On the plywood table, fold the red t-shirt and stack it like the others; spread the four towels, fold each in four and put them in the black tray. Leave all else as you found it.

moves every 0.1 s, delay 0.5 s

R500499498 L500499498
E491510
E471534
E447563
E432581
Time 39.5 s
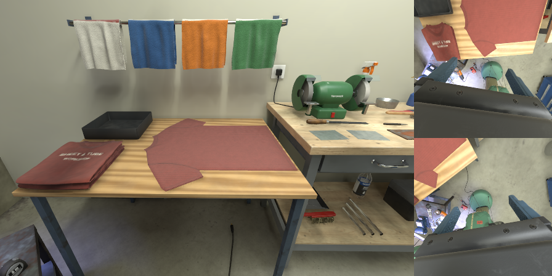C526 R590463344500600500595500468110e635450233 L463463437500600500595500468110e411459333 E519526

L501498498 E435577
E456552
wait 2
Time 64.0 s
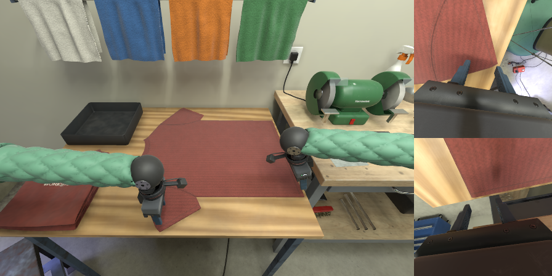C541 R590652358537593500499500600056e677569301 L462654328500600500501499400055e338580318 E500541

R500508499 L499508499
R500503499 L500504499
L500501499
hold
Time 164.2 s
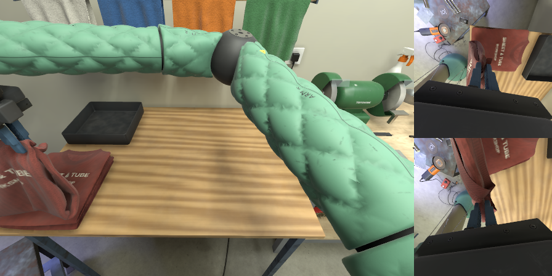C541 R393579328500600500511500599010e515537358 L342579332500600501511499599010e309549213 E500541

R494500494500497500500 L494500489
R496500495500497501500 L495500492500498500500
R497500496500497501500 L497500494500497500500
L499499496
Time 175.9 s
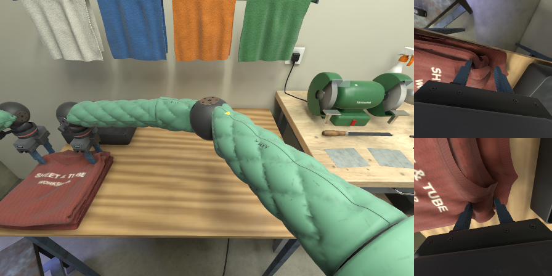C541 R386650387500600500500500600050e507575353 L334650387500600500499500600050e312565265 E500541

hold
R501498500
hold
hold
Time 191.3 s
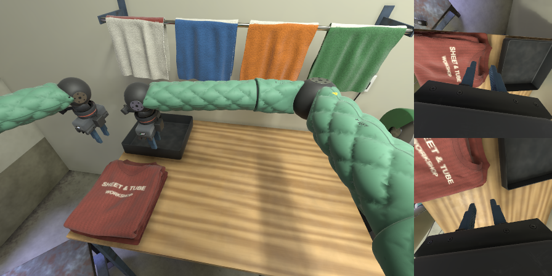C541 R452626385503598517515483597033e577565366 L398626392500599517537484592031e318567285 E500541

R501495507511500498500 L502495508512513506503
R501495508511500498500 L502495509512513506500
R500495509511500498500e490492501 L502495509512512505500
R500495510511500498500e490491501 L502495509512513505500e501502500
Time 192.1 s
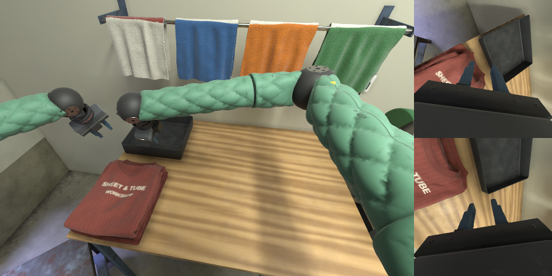C541 R452623393508586550513449585036e573557366 L399623400506586551574462556036e314567276 E500541

R501494510511500498500 L502495510513510509500
R501494510511500499500 L502494510513510509500
R501495510512500499500 L502493510513510510500
R500494510511500498500 L502494510512510509500
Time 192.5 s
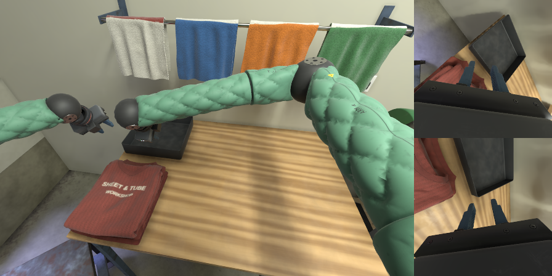C541 R452622397510577563512436576036e571553367 L399622405509577564586462534036e314566274 E500541

R500494511511500498500 L502494510512510509500
R500494511511500499503 L502494511513509510503
R501494511511500499500 L502494511513508511500
R501494511511500498504 L502494510513507511500
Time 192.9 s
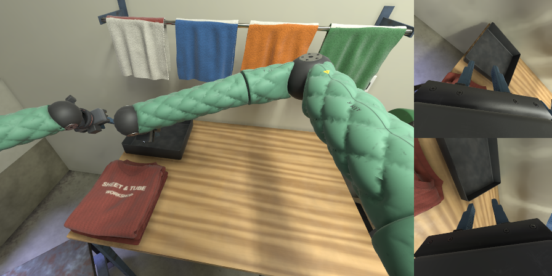C541 R452620402511565575510424564039e568551367 L400620410509565576595471513039e313568272 E500541

R501494510511500498500 L502494511513506511500
R500494510511500498500e487499500 L501494511513505512500
R500494511511500499500e486499500 L501493511513505512500
R500494511512500499500e486499499 L502493511514506512500
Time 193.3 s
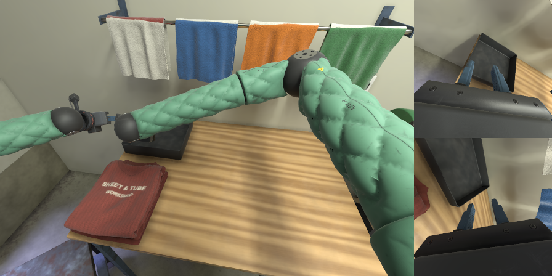C541 R451618408513551585508414551042e564549367 L400618415512551585599485495042e314569272 E500541

R501495511512500498500e486501499 L502494510513506512503e504512508
R500494511511500498503e486502499 L501495511513505512500e505509510
R500492511511500498500 L502491511514503513500e506510511
R501495510511500498500 L503495510513502513500
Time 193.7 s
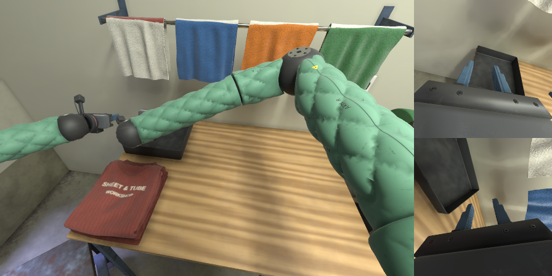C541 R451617413514536592506407536043e560548367 L400617420512536592599504486042e314573274 E500541

R501494510511500499500 L501493510513501513500
R501494511511500499500 L502494510513501513500
R500494510511500498500 L502494510514501513503
R501494510511500498503 L501494510514500513500
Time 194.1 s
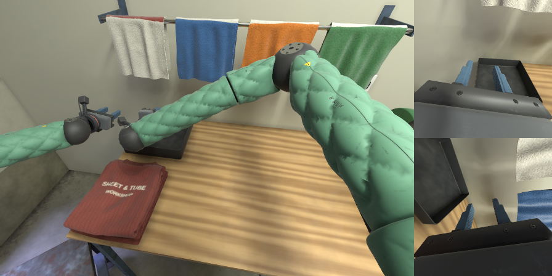C541 R451614418515520597503402520046e556545366 L401614425514520597595525481045e316576276 E500541

R500494510512499499500e484505499 L502494510514500513500
R500495510512500499500e481504498 L502494510513500513500
R501494509511500498500e481505498 L502494509513499513500
R500495509511500498500e485509498 L502495509513497513500
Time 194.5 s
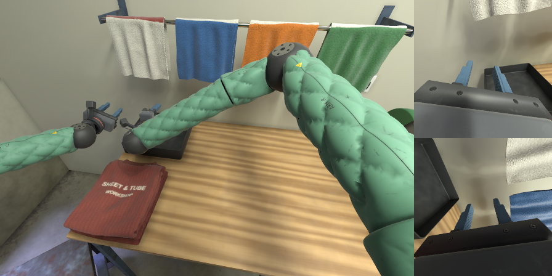C541 R451612423515503599500400503046e552545366 L401612430513503599588546487045e318581279 E500541

R500493509511500499500e486511499 L501492510513496513500e512513517
R501495509511500499503e491520500 L502494509513496513503e512511517
R501494509511500498500e496526501 L502494508514496512500e508508512
R501497508511500498500e498532500 L503497508513496512504e513516517
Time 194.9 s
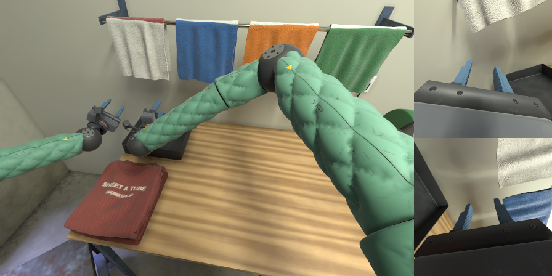C541 R451611427515488598498401488049e546545365 L401611434514489598578562496048e320587282 E500541

R501494508511500498500e498530500 L502494508513496512500e509512511
R501496507511500498500e499530499 L501494507513495513500
R501496506511500499500e496532499 L501495507513493512500
R501495506512500499500e495531498 L502495507513492510500
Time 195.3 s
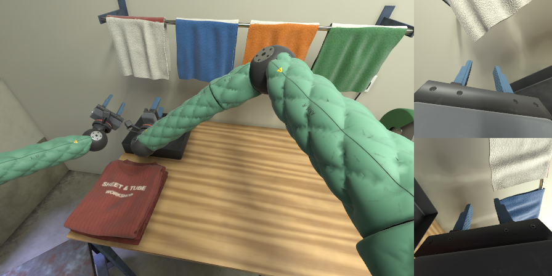C541 R450609432514472595496404472052e545551365 L401609439513472595564575514051e324591288 E500541

R501496506511499498503e495530498 L502496506513492510500
R501494506511499498500e495528497 L501494506513491510503
R501497505511500498500e494533496 L502496505513491510500
R501496505512500498500e494532495 L501495505513491511500
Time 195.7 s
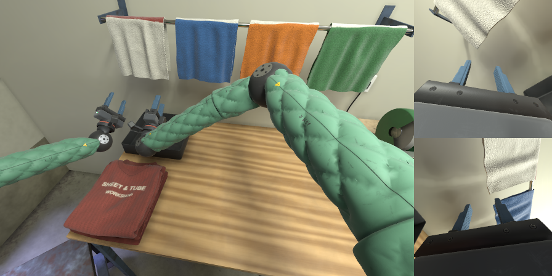C541 R450607436514455588493411455052e545560365 L401607443512454588545582536052e328595293 E500541

R501496504512500498500e492531495 L501496505513491511500
R500496503510500499500e492528494 L501496504512492510500
R500497501506500499500e493520495 L502498502507495506500
L501497499
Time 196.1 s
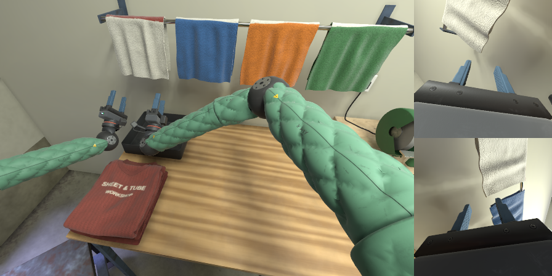C541 R450606439512440579491420441055e546570364 L402607446510440579528578556055e334600299 E500541

hold
L501497498
R502497501 L502497500
R503493508e497512497 L505492507
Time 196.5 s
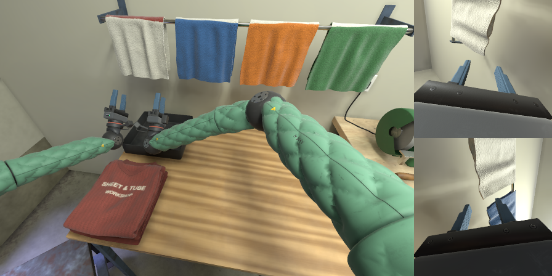C542 R450606441511430570489429431055e546578363 L402606448511430570511571570055e338603303 E500541

R505487515e501515497 L508486514
R507485517500499501500e500511498 L509483516
R506485516 L508483515
R505484515 L507483513
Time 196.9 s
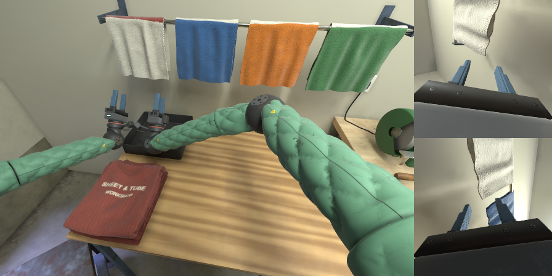C541 R450606441510429570489429430055e546578363 L402606448510429570510571570055e338603304 E500541

R504484514 L506483513
R505484514501500500500 L505483514
R505483514 L505484514
R505483514 L506483514
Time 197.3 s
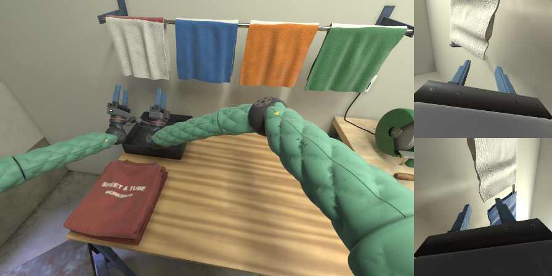C542 R451601447511430570490429430055e549579363 L404601454511429570510571570055e341602308 E500541

R504484513 L505483513
R504486510 L503486510
R502489505500500500487e490500498 L503490506501500500487
R501493501 L502493501
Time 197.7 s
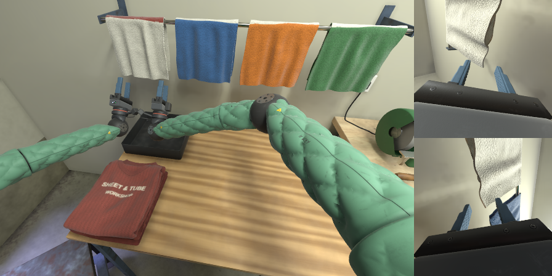C542 R453595454511429570490430430055e549577363 L406595460510429570510571570055e344601313 E500541

R500496498500500500473 L501496498500500500473
R501498496 L500497497
R501497495500500500486 L501497496500500500486
R501497496 L501497495
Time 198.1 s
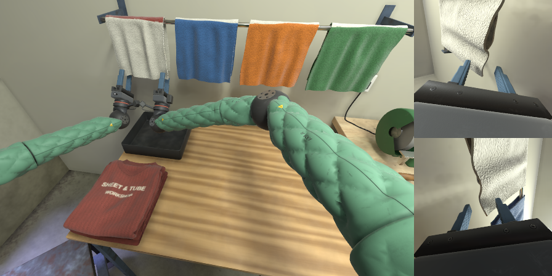C542 R454589460511429570490430430055e549574364 L408589466511429570511570570055e347600316 E500541

R501497496500500500493 L501497495500500500493
R501498496500500500493 L501498496500500500493
R501498497500500500495 L501498497500500500495
hold
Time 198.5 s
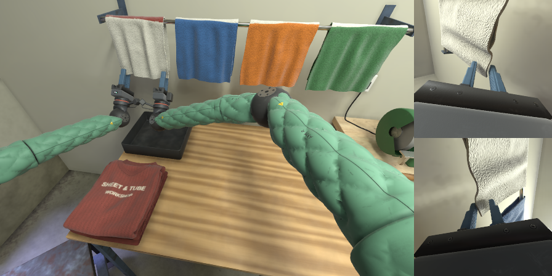C542 R454589459510429570490429430014e549573364 L408588466510429570511570570014e346599316 E500541

hold
hold
hold
hold
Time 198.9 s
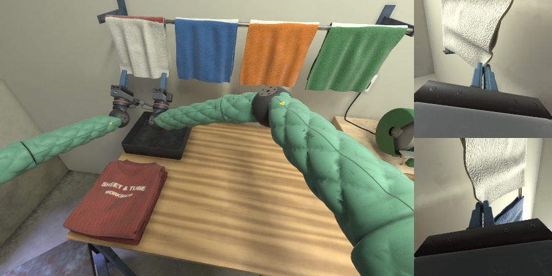C542 R454588458510429570490429430003e550573364 L408588464510429570511571570003e345599315 E500541

hold
hold
R501498498
hold
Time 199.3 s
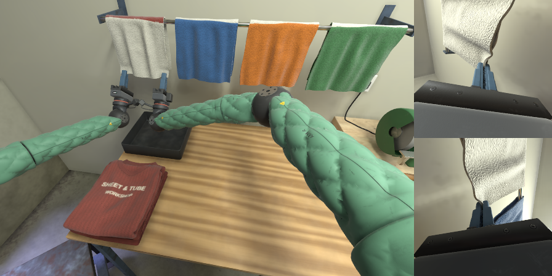C542 R454588458510429570490429430003e550573364 L408588464510429570511571570003e345599315 E500541

hold
hold
hold
hold
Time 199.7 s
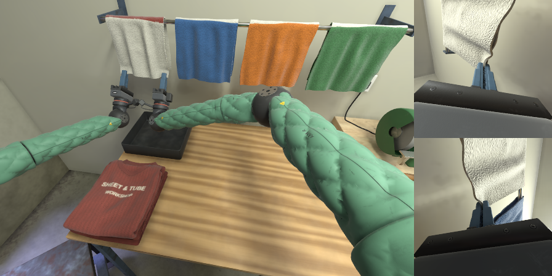C542 R454588458510429570490429430003e550573364 L408588464510429570511571570003e345599315 E500541

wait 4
R500498490499500500500 L499498491499500500500
R500498482 L498498484498500500500
R500496477498500500500 L497497479498500501500
R499495478498500501500e500501499 L498496478498500501500
R499495477498500501500e497501500 L497495478498500501500
R498495476498500500500e498502500 L497495477498500501500
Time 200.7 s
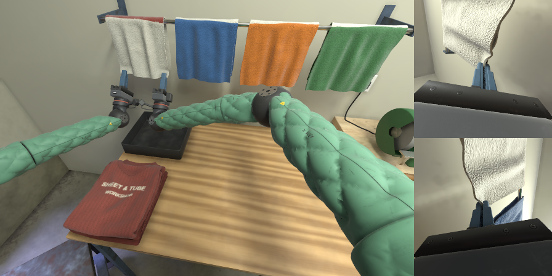C542 R453589456510430571490428431003e551572364 L407588462510430571511571569003e344599313 E500541

R499495476498500500500e499502500 L497495477498500501500
R499494475498500501500 L498495476497500501500
R498492474495500501500 L498493474495500501500e486490484
R497490472493500501500 L497490472493500501500
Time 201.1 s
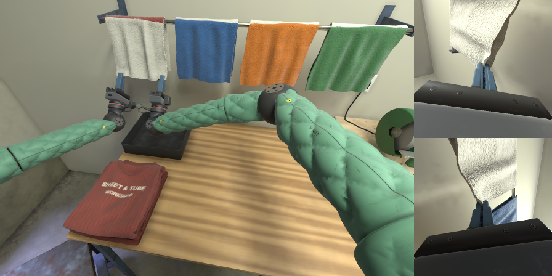C541 R452587447511432573490426433003e554570365 L405587454511433573510574567003e338598307 E500541

R497486470492500501500 L497485470492500501500
R497484468492501501500e502497500 L497484469492500501500
R497482468492501502500e501500500 L496481468492500502500
R496480468492500502500e504514499 L496479468491500502500
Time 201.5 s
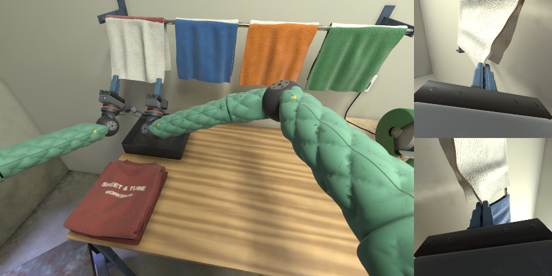C542 R452586437511436576491423437003e558568365 L404586445511436576509577563003e331594298 E500541

R496480469491500501500e508530497 L497479469491500502500
R497478470491500501500e508538495 L498477469491500501500
R498477470491500502500e502539494 L497476470491500501500
R497476470490500502500e497539493 L497475471490500502500
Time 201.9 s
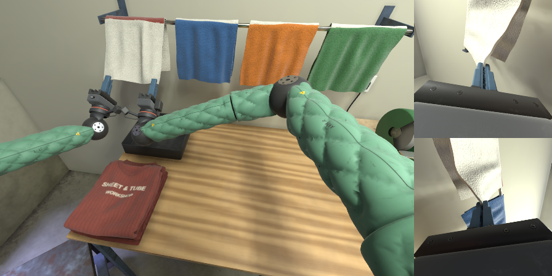C541 R449579423513448584492415448003e562565366 L402579430512448584507585552003e321585286 E500541

R496474470490500502500e491539492 L496473471489500502500
R496472471490500502500e486539491 L497470471488501502500
R497470472489500502500e480539489 L498469472488501502500
R497469472489500502500e473537488 L498469473489500502500
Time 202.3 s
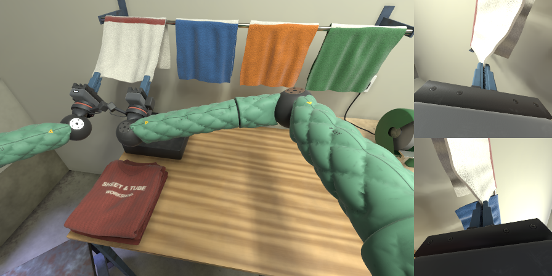C541 R448571412513459590494409460003e566578365 L400571419513459590506591541003e314575272 E500541

R497469472489500502500e466537486 L498469473489500502500
R498471474489500501500e461536484 L497470475488500502500
R498470475489501501500e455533482 L497470476488500501500
R498470477489501502500e451528480 L498470477488500501500
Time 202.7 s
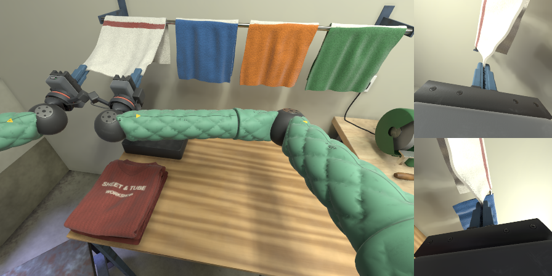C541 R446559400514475596497403475003e562593361 L398559407514475596503597525003e309563258 E500541

R497470477489500502500e447522479 L498470477488500502500
R498470478489500502500e450510483 L499470478488500502500
R499471479489501502500e456496490 L499471479489500502500
R499471480489501502500e447502481 L500471481488500501500
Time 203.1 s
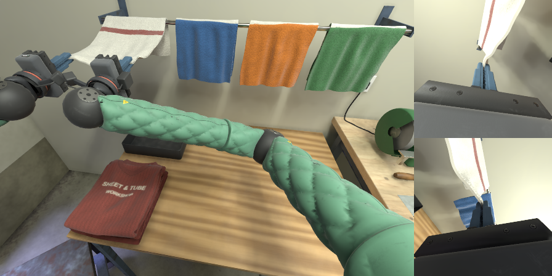C541 R444545388514494599499400494003e547608355 L396545396514494599501600506003e307556247 E500541

R499477484491500502500e445513472 L500472481488500501500
R500488491e468511481 L499475482489501502500
Re490504493 L500484488493501501500
L503493496497500500500
